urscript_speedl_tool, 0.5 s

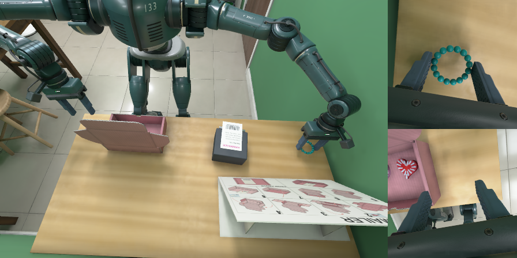R -397 531 358, 12 97 -22, -99 13 3, 65. L 447 628 264, -1 98 -21, -100 0 3, 58. Base. Camera 670, 1 88 48, 100 -1 0

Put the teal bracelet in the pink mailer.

speedl(in_tool([0.000, 0.000, 0.000, 0.00, 0.00, 0.00]), a=5) # right
rq_move(105) # right
speedl(in_tool([0.022, 0.099, -0.150, 0.00, 0.00, 0.00]), a=5) # left
rq_move(134) # left
set_base([0.000, 0.000, 0.000])
